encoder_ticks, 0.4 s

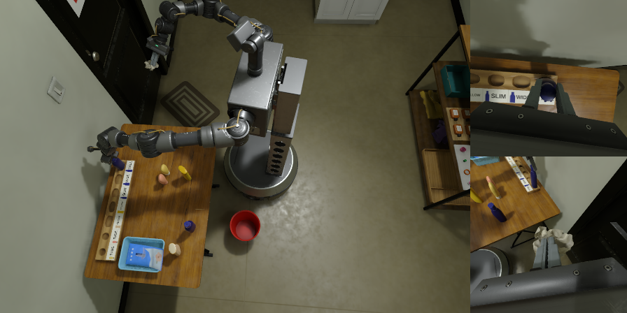R joints 83 34 -65 88 -66 3 -122, 647 -118 1017, 30 64 -71, 95 -18 24, 2. L joints 92 25 -124 39 -50 17 -62, 759 411 848, 35 2 -94, 3 -100 -1, 27. Torso joints 687. Base. Camera -123 810 2344, 14 -35 -93, -97 -24 -5
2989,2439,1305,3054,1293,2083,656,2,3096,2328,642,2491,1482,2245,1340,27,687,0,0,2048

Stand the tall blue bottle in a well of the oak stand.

2989,2440,1305,3056,1293,2082,657,0,3095,2322,639,2482,1474,2252,1342,47,687,0,0,2048
